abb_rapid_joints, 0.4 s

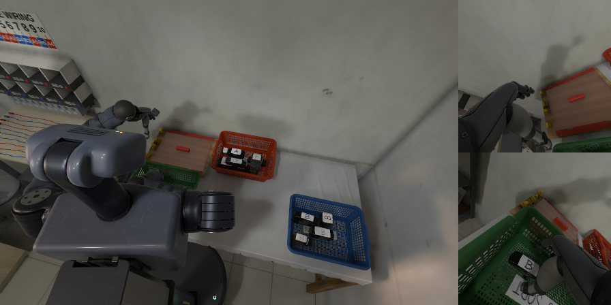R joints 24 -3 -74 97 -13 -101 79, 379 106 791, -2 0 -100, 99 -15 -2, 76, tips 15 3 124, 24 95 127, 7 92 125, -10 40 66, -21 39 60. L joints 67 30 -58 113 42 -102 63, 541 94 1048, 0 0 -100, -100 0 0, 96, tips 15 12 123, 21 -106 124, 4 -106 125, -13 -107 122, -28 -104 102. Torso joints 720. Base. Camera -150 -250 1780, 60 -2 -80, -1 -100 2
T_ROB_R: MoveAbsJ [24.3,-2.7,-73.8,97.0,-13.4,-100.9,78.7], vmax, fine, tool0;
T_ROB_R: g_MoveTo 75.9;
T_ROB_R: Set_thumb [15.4,2.6,124.4];
T_ROB_R: Set_index [23.6,94.9,127.4];
T_ROB_R: Set_middle [6.6,92.1,125.4];
T_ROB_R: Set_ring [-9.7,40.5,65.9];
T_ROB_R: Set_little [-21.5,39.3,59.7];
T_ROB_L: MoveAbsJ [66.6,30.0,-57.8,113.3,41.5,-101.7,62.7], vmax, fine, tool0;
T_ROB_L: g_MoveTo 96.0;
T_ROB_L: Set_thumb [15.0,12.0,123.1];
T_ROB_L: Set_index [21.1,-105.6,124.2];
T_ROB_L: Set_middle [4.0,-106.2,125.3];
T_ROB_L: Set_ring [-12.6,-106.9,121.5];
T_ROB_L: Set_little [-28.1,-104.4,102.2];
Set_torso [720.4];
Set_base [0.0,0.0,0.0];

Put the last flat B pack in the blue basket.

T_ROB_R: MoveAbsJ [27.0,-1.8,-78.4,93.6,-10.1,-98.9,85.0], vmax, fine, tool0;
T_ROB_R: g_MoveTo 66.8;
T_ROB_R: Set_thumb [15.4,11.0,124.2];
T_ROB_R: Set_index [23.4,103.9,124.4];
T_ROB_R: Set_middle [6.6,84.0,125.3];
T_ROB_R: Set_ring [-9.7,40.5,66.0];
T_ROB_R: Set_little [-21.3,39.3,59.8];
T_ROB_L: MoveAbsJ [66.6,30.0,-57.8,113.3,41.6,-101.7,62.7], vmax, fine, tool0;
Set_base [0.2,-0.1,0.0];
